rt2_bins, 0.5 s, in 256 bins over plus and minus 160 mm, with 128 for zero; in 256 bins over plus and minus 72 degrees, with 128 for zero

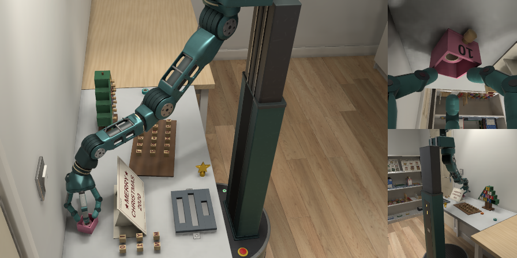R 569 368 61, -7 57 -82, -91 30 28, 40, tips 0 -31 152, 26 15 152, -20 12 150. Base. Camera 421 1322 1228, -16 -75 -64, -98 17 4

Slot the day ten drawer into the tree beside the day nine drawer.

0 128 128 130 128 128 128 164 128 125 128 130 129 128 123 131 129 128 128 128
